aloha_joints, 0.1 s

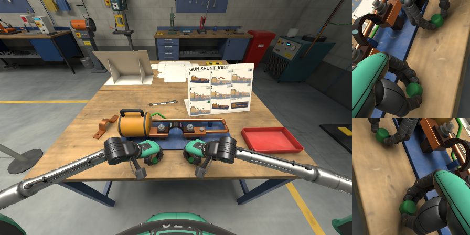R joints 41 56 -72 128 35 -54 30, 350 -68 8, 0 -1 -100, 71 70 -1, 20, tips 15 28 124, 23 62 126, 7 63 126, -10 43 56, -22 42 51. L joints 22 58 -52 130 39 -54 19, 344 97 10, -1 -1 -100, -71 71 0, 19, tips 15 -30 124, 24 -63 125, 6 -64 125, -10 -43 56, -22 -42 51. Torso joints 333. Base. Head 0 42. Camera 102 0 522, 71 0 -70, 0 -100 0
[0.388, 1.006, -0.909, 2.266, 0.673, -0.947, 0.323, 0.20, 0.015, -0.030, 0.124, 0.024, -0.063, 0.125, 0.006, -0.064, 0.125, -0.010, -0.043, 0.056, -0.022, -0.042, 0.051, 0.710, 0.971, -1.252, 2.229, 0.608, -0.934, 0.527, 0.20, 0.015, 0.028, 0.124, 0.023, 0.062, 0.126, 0.007, 0.063, 0.126, -0.010, 0.043, 0.056, -0.022, 0.042, 0.051, 0.333, 0.000, 0.000, 0.000, 0.001, 0.734]

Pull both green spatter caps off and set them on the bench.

[0.381, 1.002, -0.914, 2.259, 0.662, -0.939, 0.322, 0.04, 0.016, -0.045, 0.120, 0.023, -0.055, 0.123, 0.006, -0.056, 0.122, -0.010, -0.043, 0.056, -0.022, -0.042, 0.051, 0.702, 0.970, -1.255, 2.223, 0.596, -0.926, 0.528, 0.04, 0.017, 0.042, 0.120, 0.022, 0.054, 0.123, 0.006, 0.056, 0.123, -0.010, 0.044, 0.056, -0.021, 0.042, 0.051, 0.334, 0.000, 0.000, 0.000, 0.001, 0.733]
